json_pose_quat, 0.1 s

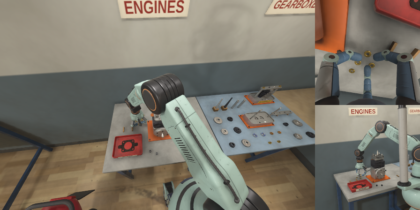R 486 284 26, 1 -1 -100, 25 97 -1, 30, tips 0 -23 133, 20 11 133, -20 11 133. Base. Head -8 50. Camera 47 199 744, 64 -9 -77, -14 -99 0
{"arm": {"position": [0.486, 0.284, 0.026], "rotation": [0.004, 0.124, 0.992, -0.004], "gripper": 0.030, "thumb": [0.000, -0.023, 0.133], "index": [0.020, 0.011, 0.133], "middle": [-0.020, 0.011, 0.133]}, "base": [0.000, 0.000, 0.000], "head": [-0.140, 0.871]}

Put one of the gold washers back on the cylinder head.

{"arm": {"position": [0.486, 0.284, 0.015], "index": [0.020, 0.011, 0.132], "middle": [-0.020, 0.012, 0.132]}}
